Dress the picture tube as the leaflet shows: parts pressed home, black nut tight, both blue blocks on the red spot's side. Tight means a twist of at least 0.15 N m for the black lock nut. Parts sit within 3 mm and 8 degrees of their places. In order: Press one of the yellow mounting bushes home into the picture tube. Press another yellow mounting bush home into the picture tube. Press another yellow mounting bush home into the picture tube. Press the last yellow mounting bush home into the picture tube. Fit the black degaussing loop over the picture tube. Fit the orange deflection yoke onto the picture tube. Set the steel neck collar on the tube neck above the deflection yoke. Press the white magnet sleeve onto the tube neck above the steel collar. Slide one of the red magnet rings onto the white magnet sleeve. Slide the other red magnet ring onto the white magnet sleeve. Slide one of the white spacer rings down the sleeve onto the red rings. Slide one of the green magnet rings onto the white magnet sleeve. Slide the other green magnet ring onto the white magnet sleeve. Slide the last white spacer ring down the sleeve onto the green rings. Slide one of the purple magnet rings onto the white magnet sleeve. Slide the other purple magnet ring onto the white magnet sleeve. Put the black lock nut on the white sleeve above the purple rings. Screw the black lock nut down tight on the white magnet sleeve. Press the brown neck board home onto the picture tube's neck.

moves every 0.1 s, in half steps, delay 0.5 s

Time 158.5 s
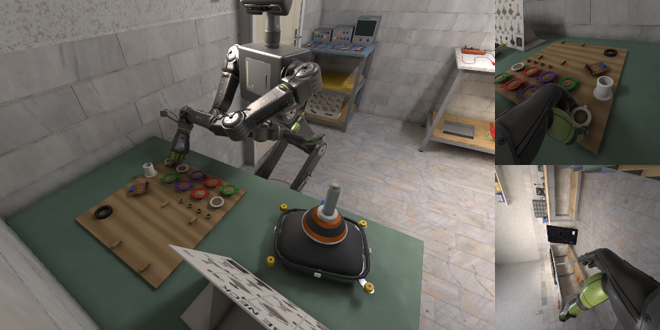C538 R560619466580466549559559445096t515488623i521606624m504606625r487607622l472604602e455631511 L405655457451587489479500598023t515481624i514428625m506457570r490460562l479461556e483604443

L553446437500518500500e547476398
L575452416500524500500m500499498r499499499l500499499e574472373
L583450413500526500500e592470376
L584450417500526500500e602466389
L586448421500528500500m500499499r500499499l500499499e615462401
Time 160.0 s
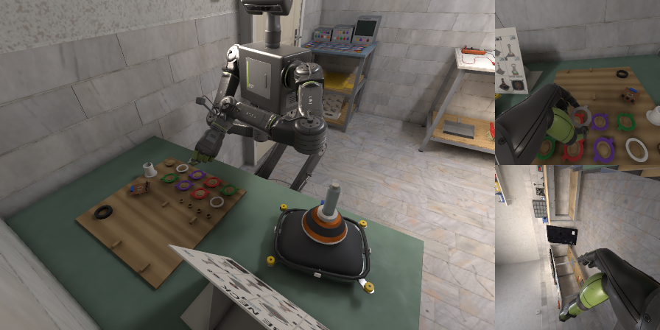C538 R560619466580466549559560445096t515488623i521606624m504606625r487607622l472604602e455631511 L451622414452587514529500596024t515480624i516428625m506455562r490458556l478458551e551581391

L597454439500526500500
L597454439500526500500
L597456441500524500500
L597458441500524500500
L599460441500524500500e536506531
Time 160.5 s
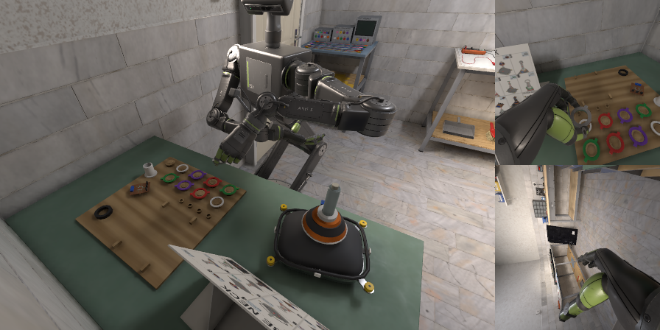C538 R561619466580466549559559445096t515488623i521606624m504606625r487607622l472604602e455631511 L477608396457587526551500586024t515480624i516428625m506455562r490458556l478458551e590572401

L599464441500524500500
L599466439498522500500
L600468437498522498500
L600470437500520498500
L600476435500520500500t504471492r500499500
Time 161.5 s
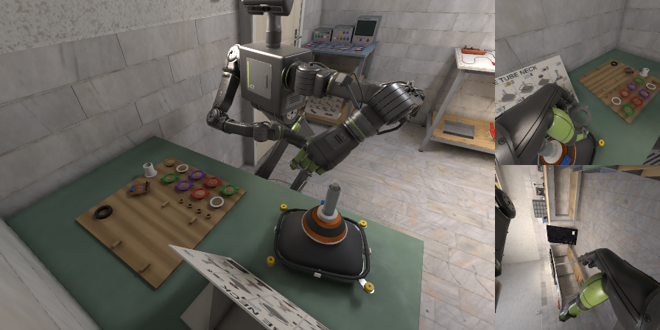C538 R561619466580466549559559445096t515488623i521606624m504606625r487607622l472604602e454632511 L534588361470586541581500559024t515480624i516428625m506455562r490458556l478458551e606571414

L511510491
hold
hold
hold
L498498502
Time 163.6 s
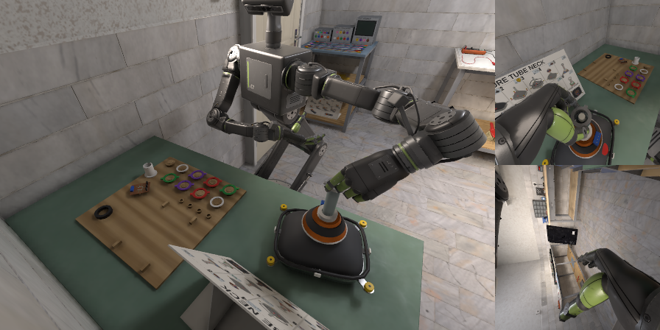C538 R561619466580466549559559445096t515488623i521606624m504606625r487607622l472604602e454632511 L546593348477587545589500546024t516481624i516428625m506455562r490457556l478458551e597570406

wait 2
L499500504
L499504504
L499510504
L499512504
L499508504
hold
Lt501471492
hold
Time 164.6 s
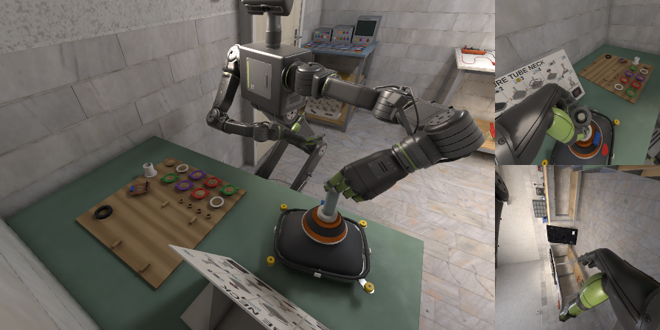C538 R561619466580466549559559445096t515488623i521606624m504606625r487607622l472604602e454632511 L546594348477587544589500547024t516481624i516428625m506455562r490457556l478458551e597571406

L500500502
L498516502
L497534504
L499542504
L500544502
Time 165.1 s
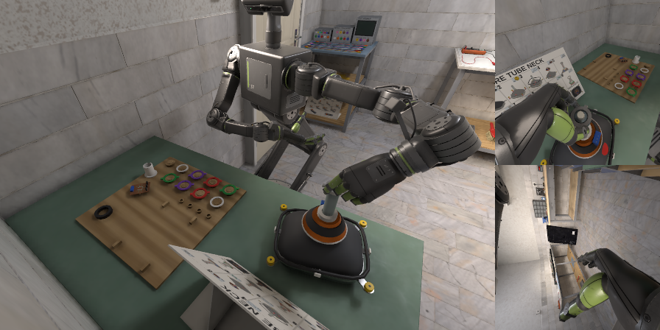C538 R561619466580466549559559445096t515488623i521606624m504606625r487607622l472604602e454632511 L546596348477587544589500546024t515480624i516428625m506455562r490457556l478458551e598571406

L498546502
L497546504500500502500
L497542504t504471492
L500534502
L500518502
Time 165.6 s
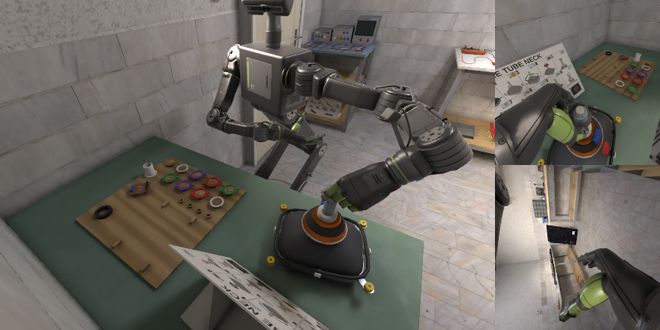C538 R561619466580466549559559445096t515488623i521606624m504606625r487607622l472604602e454632511 L546605348477587544589500546024t514480624i516428625m506455562r490457556l478458551e599571407

L498506502
L498498502
hold
Lt502478494i502521494
Lt501492499i501507499
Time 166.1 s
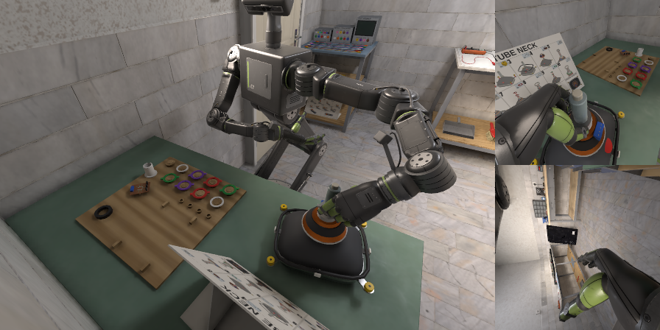C538 R561619466580466549559559445096t515488623i521606624m504606625r487607622l472604602e454632511 L546616348477586544589500546024t515480624i516428625m506455562r490457556l478458551e600571408

L498500502t500501500i500499500
L498498502t500503500i501497500
L499492504t500505500i500495500
L499468504t500507500i500492500m500501505r500502503l500502504
L500440502t499505500i499494500m500502507r500503504l500501503
L500414502t499502500m500502507r500501505l501502506
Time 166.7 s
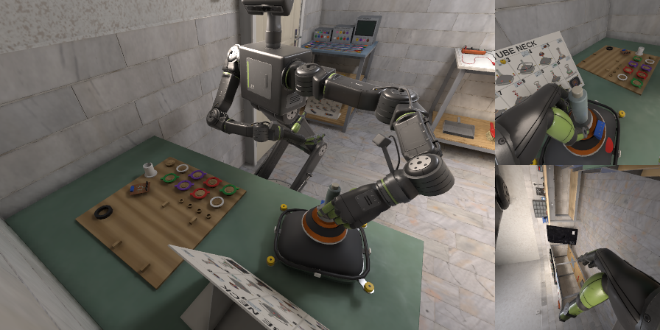C538 R561619466580466549559559445096t515488623i521606624m504606625r487607622l472604602e454632511 L546616348477587544589500546025t516481624i515427625m506455562r490457556l478458551e599571408

L499402504m500500506r500501503l501500503
L499416504500500498500t500499500m500500505l500500503
L501438504r500500502l500500502
L500466502r500500502
Lr500500502
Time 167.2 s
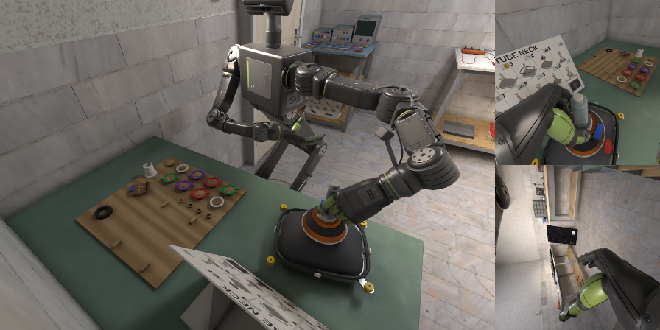C538 R561619466580466549559559445096t515488623i521606624m504606625r487607622l472604602e454632511 L546604348476586544589501547036t515489624i515419625m506457569r490459560l478460555e599571407

Lr500500502l500500501
Lr500500502
hold
Lt500502501i501496501m500500505
Lt500510501i503488501m499495523
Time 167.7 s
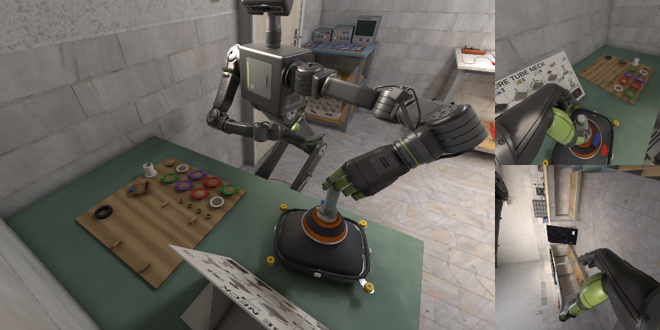C538 R561619466580466549559559445096t515488623i521606624m504606625r487607622l472604602e454632511 L546591348477586545588500547035t515488624i515419625m506457574r490460563l478460558e596570405

Lt500518500i505484501m498478542
Lt500520498i506481498m497445543l501501501
Lt500514497i506488497m500449526
Lt500507498m503461507
Lm503483500
hold
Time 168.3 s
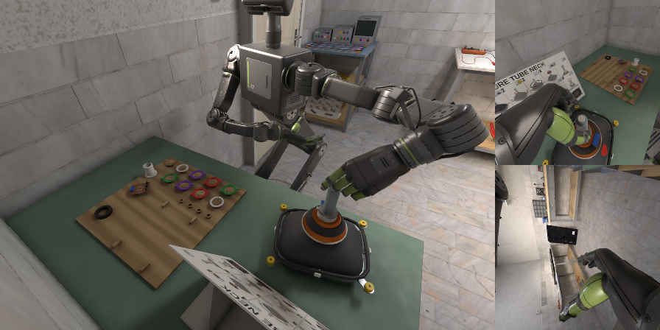C538 R561619466580466549559559445096t515488623i521606624m504606625r487607622l472604602e454632511 L546591348477586545589500547046t515494626i517410627m506455590r490460565l478460559e596570405

L497496506t500492502i500502500m500505500
L479486517496502499500t500483502i500509500m500511500
L457476532494504497500m500511500
L425486548494506497500m500511500
L399504560492506497500t500498500m500505500
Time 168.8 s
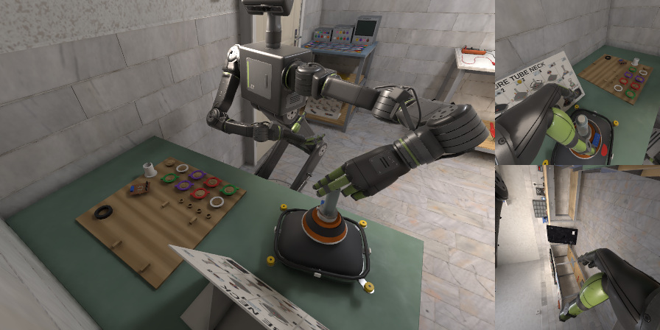C538 R561619466580466549559559445096t515488623i521606624m504606625r487607622l472604602e454632511 L546591348477586545589500546096t515512623i523399626m507394626r490460566l479461560e596570405

L388518563491506495500t500499500i500502500m500505500
L388524561490508497500i500503500
L387530559492508497500i500503500
L387532559492508497500t500496500i500501500m500502500l500500499
L387534557490508497500t500500499i500501500m500500499
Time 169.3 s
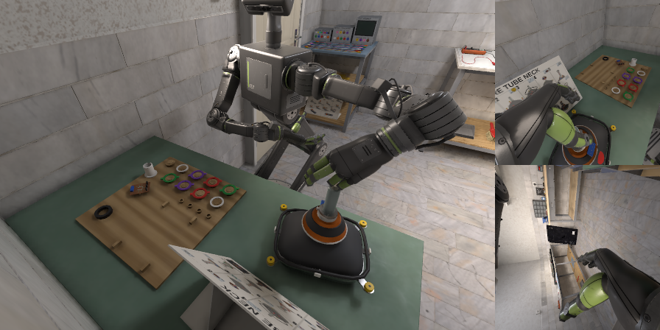C538 R561619466580466549559559445096t515488623i521606624m504606625r487607622l472604602e454632511 L534588356480589542590500543072t515495625i523408626m506409626r490460566l479461560e599570407

L389534555490508497500t500494500i500503500m500504499
L389534555490508499500t500502500i501501500m500499500
L389536555490508499500t500502500e430510466
L387536555490508497500l500500501e424510469
L389534555490506499500e411508471
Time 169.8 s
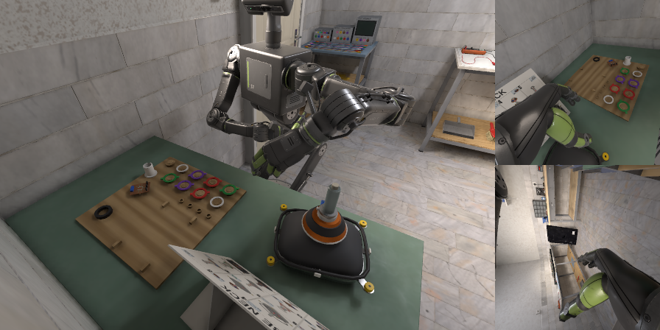C538 R561619466580466549559559445096t515488623i521606624m504606625r487607622l472604602e455632511 L503597372487593535593500536067t515493625i523411626m506413626r490460566l479461559e591572402

L389536557490506499500
L391534555490508499500
L391534555490508499500
L391534557488508498500
L390534561488508498500
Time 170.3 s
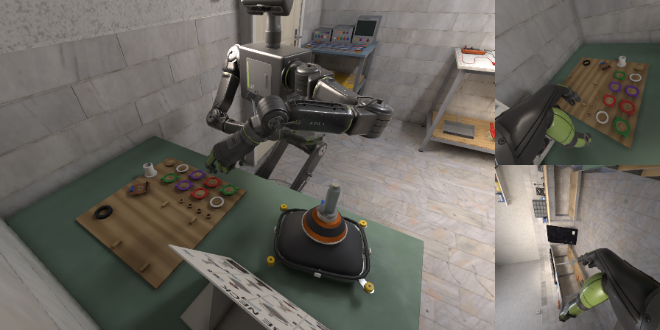C538 R560619466580466549559559445096t515488623i521606624m504606625r487607622l472604602e455632511 L472607386492596528596499529067t515494625i524412626m506412625r490460566l479461560e570575393

L392532562490506499500e387508516
L392532562490506501500e389506525
L392530564488506500500
L396532566488506498500
L395530568490506501500
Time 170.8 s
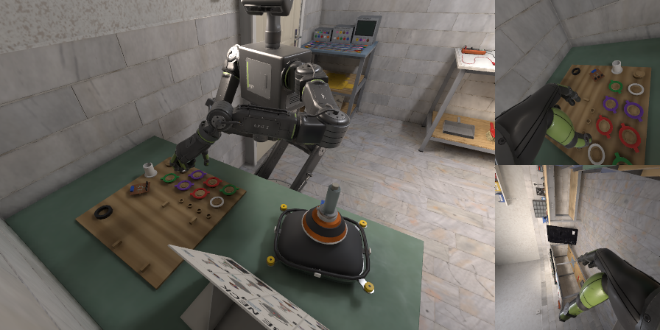C538 R560619466580466549559559445096t515488623i521606624m504606625r487607622l472604602e455632511 L439619403497598519598499520068t515495624i524412626m506412625r490460566l479461560e539579392

L399534573490506501500
L403536575488506500500e398504577
L411544574488504500500
L421552572490504501500
L450558552
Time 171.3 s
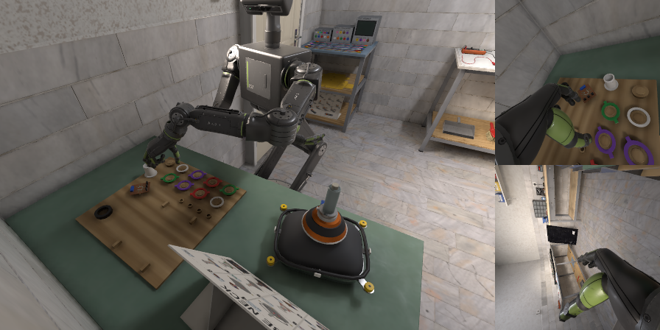C538 R560619466580466549559559445096t515488623i521606624m504606625r487607622l472604602e455632511 L410629421499600509599500514068t515495624i524412626m506412625r490460566l479461560e509582403

L478556527496500501500
L495534507
L502510502
L502500500500500500500
hold
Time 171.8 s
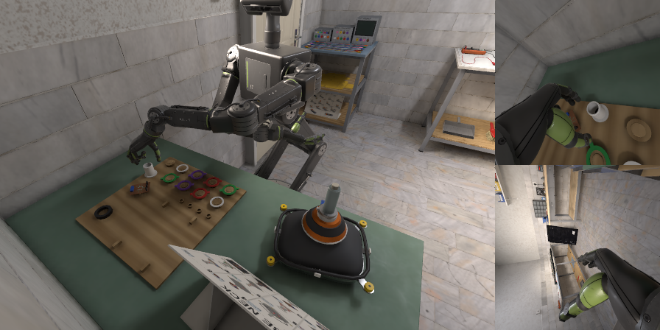C538 R560619466580466549559559445096t515488623i521606624m504606625r487607622l472604602e455632511 L388642440500600501600500509068t515495624i524412626m506412625r490460566l479461560e486586425

hold
hold
hold
L502498500
L504498501
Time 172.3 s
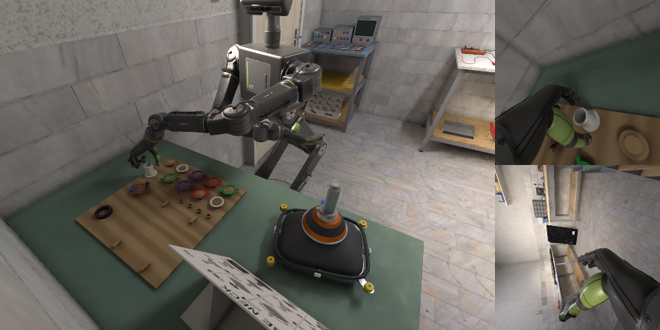C538 R560619466580466549559559445096t515488623i521606624m504606625r487607622l472604602e455632511 L387647441500600500600500509068t515495624i524412626m506412625r490460566l479461560e485589427

hold
hold
hold
L500506500t500495500i500504500m500505500
L500514500
L500518502m500505500
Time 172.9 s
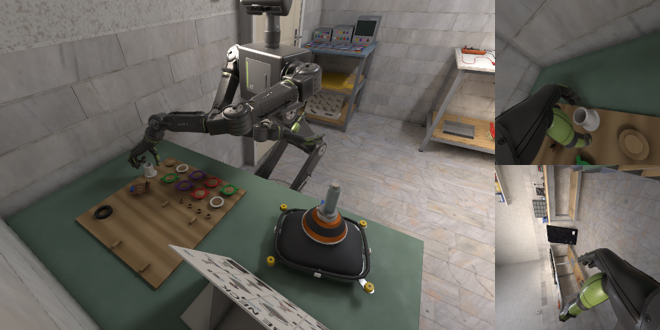C538 R560619466580466549559559445096t515488623i521606624m504606625r487607622l472604602e455632511 L387647441500600500600500509068t515495624i524412626m506412625r490460566l479461560e486589427

L499518504t500496500i500504500m500505500
L500518502t500496500i500504500m500505500
L500518502t500496500i500504500m500505500
L500518502t500496500i500505500m500505500
L500516502t500496500i500505500m500505500
L502508502t500496500i500506500m500505500
